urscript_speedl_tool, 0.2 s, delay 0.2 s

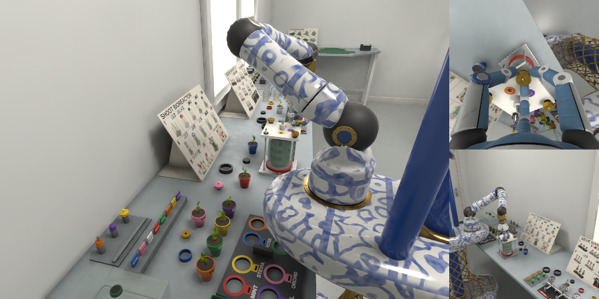R 277 405 955, 0 100 1, 11 1 -99, 28, tips 0 -22 146, 18 10 147, -20 13 147. Base. Camera 602, -1 48 88, 100 2 0

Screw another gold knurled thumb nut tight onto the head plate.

speedl(in_tool([-0.009, 0.004, -0.001, -0.01, 0.00, -2.00]), a=5)
rq_move(201)
set_thumb([0.000, 0.000, 0.000])
set_index([0.000, 0.000, 0.000])
set_middle([0.000, 0.000, 0.000])
set_base([0.000, 0.000, 0.00])
